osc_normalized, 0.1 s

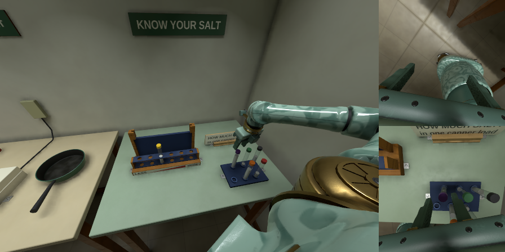R 316 -503 983, 19 -4 -98, -24 -97 -1, 40. L 278 239 761, 0 0 -100, 0 -100 0, 110. Base. Head -38 37. Camera 125 -53 1417, 63 -49 -60, -61 -79 0

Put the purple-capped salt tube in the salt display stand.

[-0.001, -0.002, -0.040, -0.007, -0.012, 0.000, 0.28, 0.000, 0.000, 0.000, 0.000, 0.000, 0.000, -1.00, 0.000, 0.000, 0.000, 0.000, 0.000]
